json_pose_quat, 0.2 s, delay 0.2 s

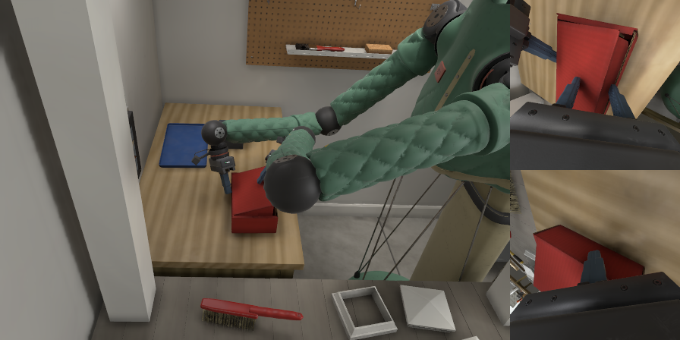R 749 -37 845, -28 42 -87, 48 -72 -50, 0. L 610 -42 887, 46 4 -89, -88 -9 -46, 53. Base. Camera 663 1015 1771, 0 -79 -62, -100 -4 6
{"right": {"position": [0.749, -0.037, 0.845], "rotation": [0.248, -0.925, -0.278, 0.074], "gripper": 0.000}, "left": {"position": [0.610, -0.042, 0.887], "rotation": [0.174, -0.720, 0.653, -0.159], "gripper": 0.053}, "base": [0.000, 0.000, 0.000]}

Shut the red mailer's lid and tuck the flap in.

{"right": {"position": [0.748, -0.037, 0.846]}, "left": {"position": [0.600, -0.043, 0.884], "rotation": [0.165, -0.722, 0.655, -0.150], "gripper": 0.080}}
